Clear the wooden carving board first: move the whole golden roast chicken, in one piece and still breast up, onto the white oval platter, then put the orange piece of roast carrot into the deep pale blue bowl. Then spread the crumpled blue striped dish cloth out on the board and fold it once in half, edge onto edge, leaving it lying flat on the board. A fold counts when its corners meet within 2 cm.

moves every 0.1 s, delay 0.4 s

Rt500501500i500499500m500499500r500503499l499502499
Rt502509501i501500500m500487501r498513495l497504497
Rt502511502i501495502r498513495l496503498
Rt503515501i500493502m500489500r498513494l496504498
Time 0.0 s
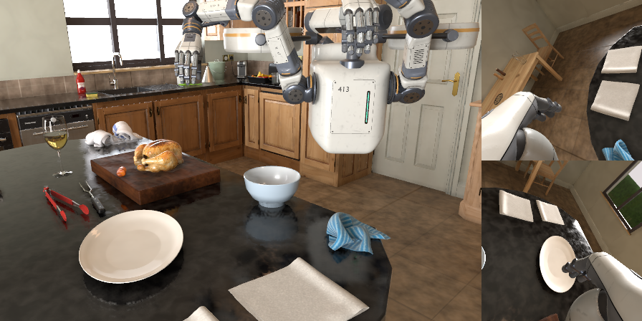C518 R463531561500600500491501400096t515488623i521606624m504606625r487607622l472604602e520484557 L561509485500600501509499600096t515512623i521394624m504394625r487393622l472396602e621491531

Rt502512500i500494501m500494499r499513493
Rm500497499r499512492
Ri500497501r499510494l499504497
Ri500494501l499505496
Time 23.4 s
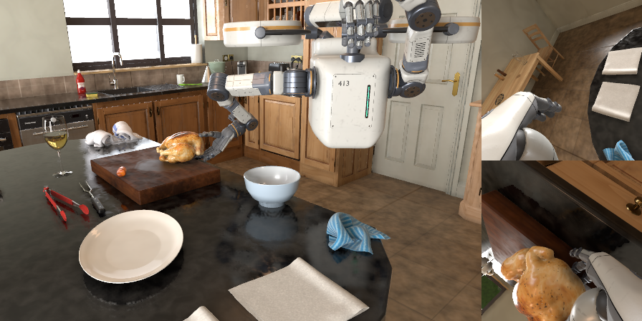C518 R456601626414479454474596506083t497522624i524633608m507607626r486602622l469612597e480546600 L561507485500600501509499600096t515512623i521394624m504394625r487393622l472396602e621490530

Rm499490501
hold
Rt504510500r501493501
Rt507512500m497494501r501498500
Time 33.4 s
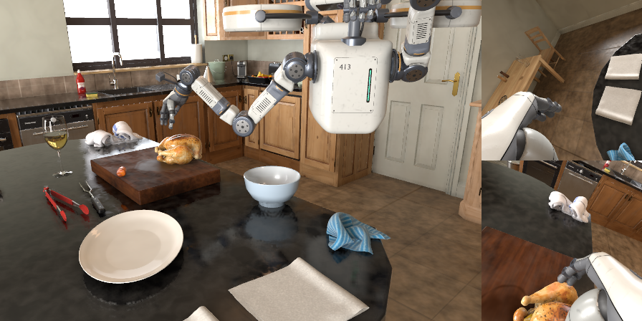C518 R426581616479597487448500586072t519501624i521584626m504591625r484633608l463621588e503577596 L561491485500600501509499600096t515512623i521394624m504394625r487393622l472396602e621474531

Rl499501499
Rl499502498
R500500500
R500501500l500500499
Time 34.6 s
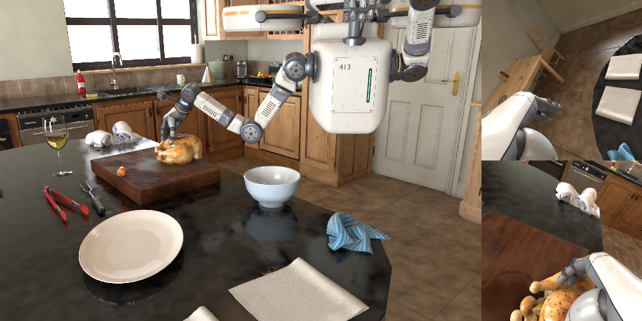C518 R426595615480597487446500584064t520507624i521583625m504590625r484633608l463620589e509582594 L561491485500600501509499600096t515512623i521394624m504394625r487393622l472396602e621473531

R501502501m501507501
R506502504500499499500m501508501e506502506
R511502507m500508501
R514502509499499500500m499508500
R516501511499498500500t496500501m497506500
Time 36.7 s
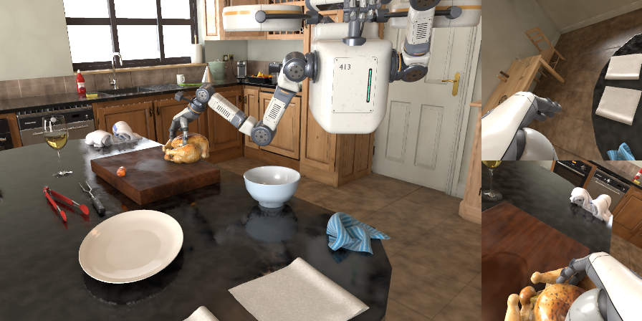C518 R436596619482597483428499570069t519502626i522581625m500591624r484633608l463621588e520585600 L561491485500600501509499600096t515512623i521394624m504394625r487393622l472396602e621474531

R501500500i502498501
R500497500t497505500i505496502
R499495499t497504500i505495501
R498494499i505494501
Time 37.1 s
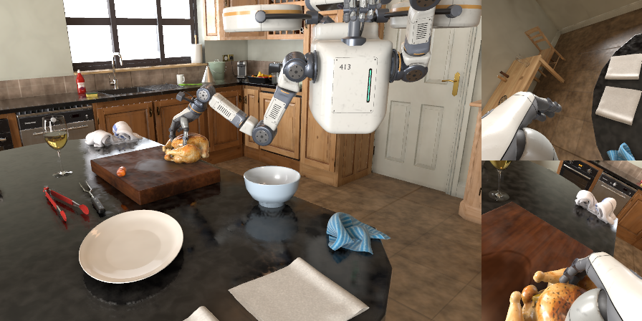C518 R436596618483597482427500569070t518503626i518585625m500591624r484633608l463621588e520585600 L561491485500600501509499600096t515512623i521394624m504394625r487393622l472396602e621474531

Rt499503500i500499499
R500499500t505504500i498502499m499497499
Rt506504500i497504499l500502498
Rt507504501
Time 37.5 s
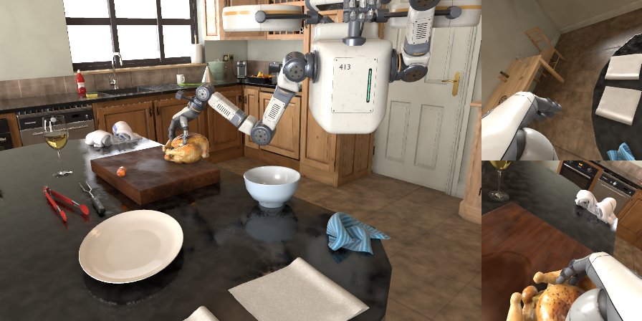C518 R435594618483597482428500569062t516506626i524579627m501587624r484633608l463621588e518585600 L561491485500600501509499600096t515512623i521394624m504394625r487393622l472396602e621474531

R500498500t501502501
R500490500t497501500m500499500l500499500 L500500500
R500479500t496501500l500499501
R501468503l500498502
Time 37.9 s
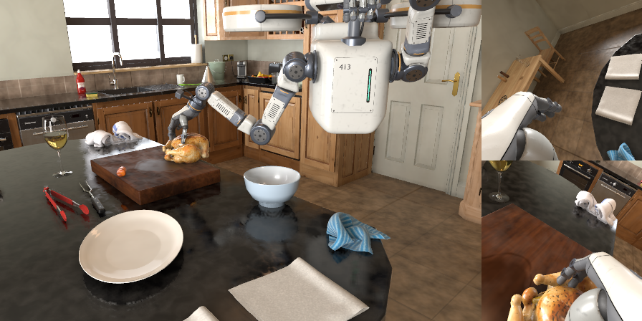C518 R435594618483597482428500569060t522509626i521582625m500586624r484633608l463622587e518585600 L561491485500600501509499600096t515512623i521394624m504394625r487393622l472396602e621474531

R504464508499501501500
R511472524495505504500
R519483539489511508500
R527491545485514508500e509502507
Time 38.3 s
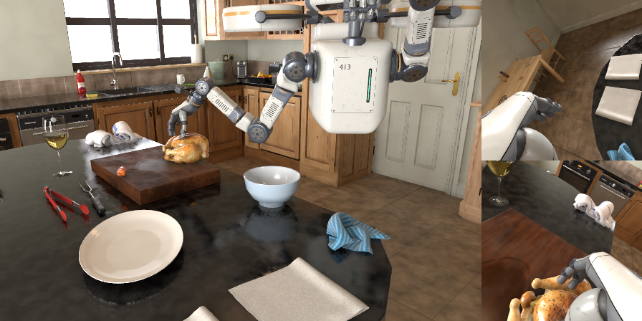C518 R436586618483597482428500569058t519511626i521583625m500585624r484633608l463622587e514582602 L561491485500600501509499600096t515512623i521394624m504394625r487393622l472396602e621474531

R532495544483516506500e509500510
R533500538481516503500e511499515
R532505532479516501500e516498520
R530509528479516499500e520497521
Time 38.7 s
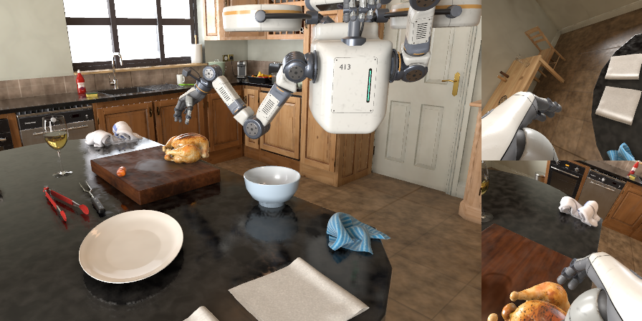C518 R445576635470590469440507580058t519511626i521583625m500585624r484633608l463621588e514580605 L561491485500600501509499600096t515512623i521394624m504394625r487393622l472396602e621474531

R528512524478515498500e521496519
R525515519478514497500e521496517
R521516516478514496500e520497515
R517517511478514498500e520499511
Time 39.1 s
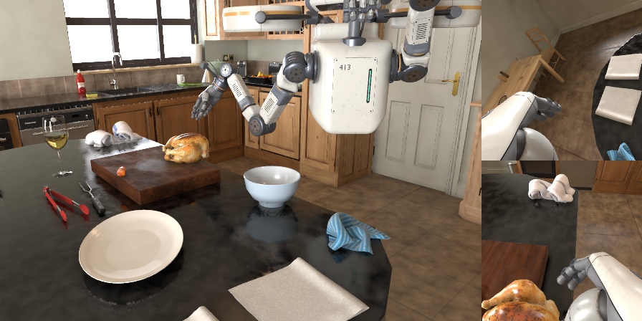C518 R458578648459577451460533585058t519511626i521583625m500585624r484633608l463621588e520580613 L561491485500600501509499600096t515512623i521394624m504394625r487393622l472396602e621474531

R514518505478513500500e522501506
R510519500477513502500e521504501
R508520496477513503500e519506497
R506519493478512504500e517508493
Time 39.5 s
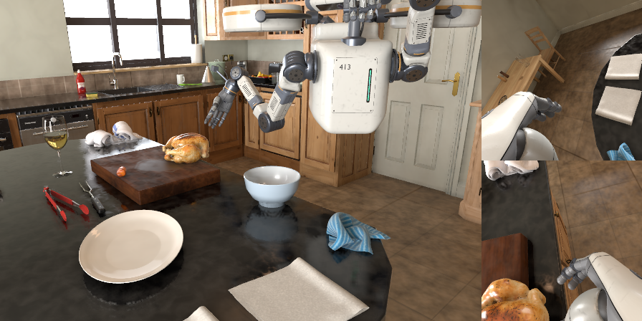C518 R465584653451562438477559577058t519511626i521583625m500585624r484633608l463621588e529579619 L561491485500600501509499600096t515512623i521394624m504394625r487393622l472396602e621474531

R504519491478512505500e516508490
R503519489477512506500e515510486
R502518487478513507500e514511482
R501517486478513507500e513512479
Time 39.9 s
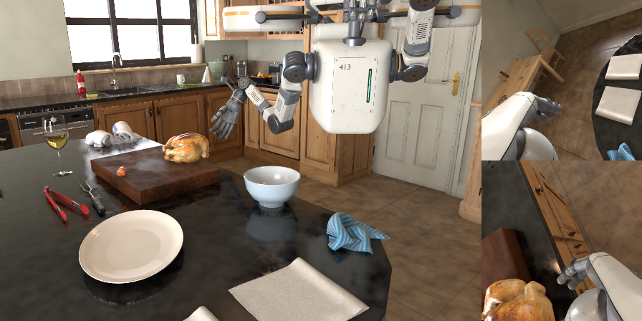C518 R469591652437536432487582556058t519511626i521583625m500585624r484633608l463621588e538581618 L561491485500600501509499600096t515512623i521394624m504394625r487393622l472396602e621474531

R501516485479512506500e512511479
R501514488483510505500e510508482
R500510491488507504500e506506486
R500506495493504502500e503503492
